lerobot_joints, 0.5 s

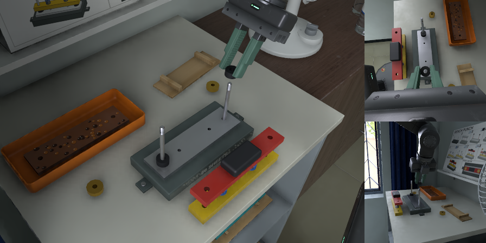R joints 11 20 95 33 66 80, 462 -20 164, 14 48 -86, 97 -26 1, 21. Torso joints 427. Camera 273 478 576, 34 -59 -73, -85 -53 3
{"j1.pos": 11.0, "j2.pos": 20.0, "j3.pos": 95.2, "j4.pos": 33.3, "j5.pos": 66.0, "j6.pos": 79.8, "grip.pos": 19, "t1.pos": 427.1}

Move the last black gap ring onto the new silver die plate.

{"j1.pos": 11.1, "j2.pos": 20.7, "j3.pos": 95.7, "j4.pos": 33.4, "j5.pos": 65.2, "j6.pos": 79.1, "grip.pos": 0, "t1.pos": 427.1}
